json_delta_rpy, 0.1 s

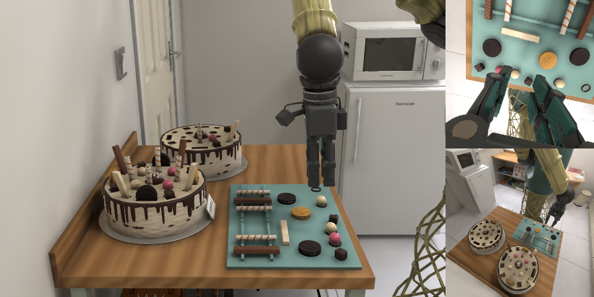R 584 47 139, -5 3 -100, -39 -92 -1, 35. Base. Camera 1002 799 512, -26 -90 -35, -96 28 -2

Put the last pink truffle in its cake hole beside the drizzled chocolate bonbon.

{"arm": {"position": {"x": -2.6, "y": 14.4, "z": -17.3}, "rotation": {"roll": -0.6, "pitch": -0.8, "yaw": 1.3}}}
